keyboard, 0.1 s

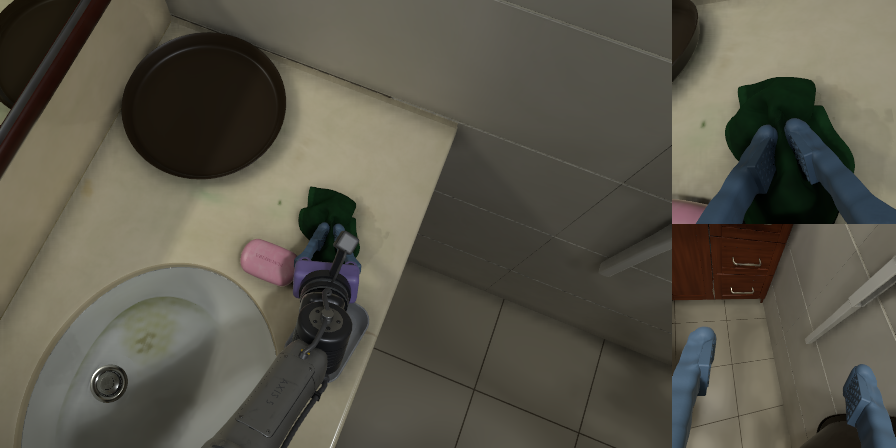R 623 782 -32, -47 66 59, 71 -12 70, 100. L 17 906 266, 7 59 81, 100 1 -9, 5. Camera 933, 3 95 30, 100 -3 0

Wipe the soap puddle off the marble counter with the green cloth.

L> d3 r1 s1 x5
